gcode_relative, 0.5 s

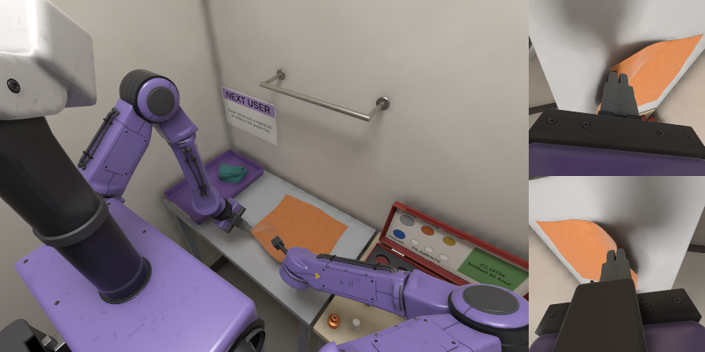R 399 -85 882, 44 19 -88, -90 9 -43, 2. L 421 153 883, 40 -26 -88, 90 -8 43, 2. Base. Camera 34 -278 1638, 56 48 -68, 60 -80 -7

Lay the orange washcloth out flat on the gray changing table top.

T1 G91 G1 X-46.7 Y4.3 Z-36.7 A0.4 B6.2 C-0.1 S12.2
T2 G91 G1 X-46.5 Y4.8 Z-36.7 A0.5 B6.5 C0.0 S16.8
